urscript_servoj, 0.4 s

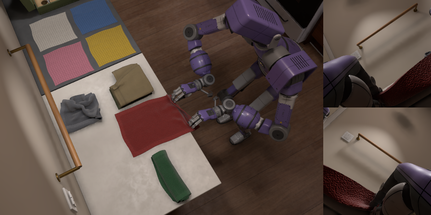R joints 74 38 -100 109 -57 -85 111, 520 -77 811, 85 3 -53, 53 0 85, 0, tips 12 38 125, 20 53 126, 3 52 126, -13 47 122. L joints 41 34 -58 115 -63 -59 91, 512 81 813, 80 -3 -60, -60 0 -80, 0, tips 15 -37 125, 22 -48 125, 4 -51 125, -13 -47 122. Torso joints 375. Base. Camera 961 620 2415, -20 -39 -90, -89 46 0
servoj([1.2963, 0.6566, -1.7421, 1.9098, -0.9956, -1.4762, 1.9340]) # right
rq_move(255) # right
set_thumb([0.012, 0.038, 0.125]) # right
set_index([0.020, 0.053, 0.126]) # right
set_middle([0.003, 0.052, 0.126]) # right
set_ring([-0.013, 0.047, 0.122]) # right
servoj([0.7191, 0.5973, -1.0132, 1.9996, -1.0990, -1.0322, 1.5886]) # left
rq_move(255) # left
set_thumb([0.015, -0.037, 0.125]) # left
set_index([0.022, -0.048, 0.125]) # left
set_middle([0.004, -0.051, 0.125]) # left
set_ring([-0.013, -0.047, 0.122]) # left
set_torso([0.375])
set_base([0.000, 0.000, 0.0000])

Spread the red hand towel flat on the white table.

servoj([1.2973, 0.6567, -1.7415, 1.9085, -0.9939, -1.4746, 1.9350]) # right
set_thumb([0.019, 0.071, 0.110]) # right
set_index([0.019, 0.033, 0.118]) # right
set_middle([0.004, 0.042, 0.121]) # right
servoj([0.8008, 0.6167, -0.9849, 2.1167, -0.6970, -1.1187, 1.3354]) # left
set_thumb([0.019, -0.069, 0.111]) # left
set_index([0.018, -0.031, 0.117]) # left
set_middle([0.005, -0.043, 0.121]) # left
